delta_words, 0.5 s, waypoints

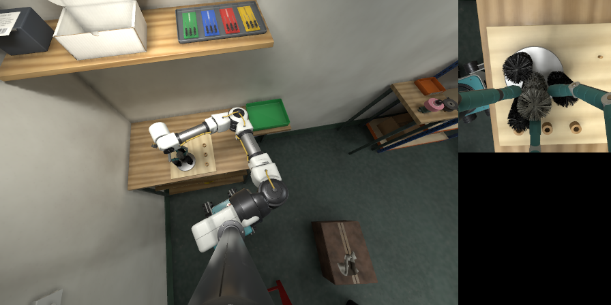R -310 902 330, 0 100 0, 36 -1 93, 40, tips 0 -26 198, 23 13 199, -22 14 198. Base. Camera 1866, 0 93 36, 100 0 0

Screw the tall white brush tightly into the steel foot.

R up 30 tipaway 0 open 1t500501502i497498501m497500501 B500500500
